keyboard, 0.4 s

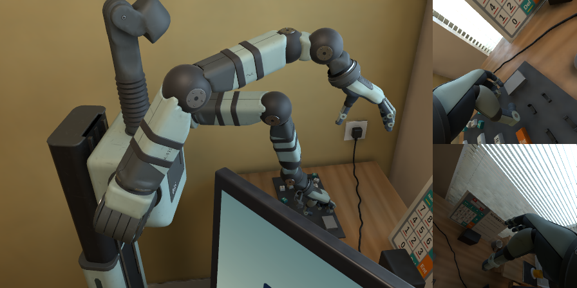R 291 501 801, 0 100 0, 99 0 -16, 81, tips 13 -10 103, 18 89 104, 3 90 105, -11 90 102. L 287 1022 1060, 1 100 -2, -99 0 -10, 28, tips 13 -11 91, 13 -67 92, 6 -36 62, -8 -34 55. Base. Camera 1065, -3 56 83, 100 6 0

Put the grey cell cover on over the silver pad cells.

L> d26 f6 s12
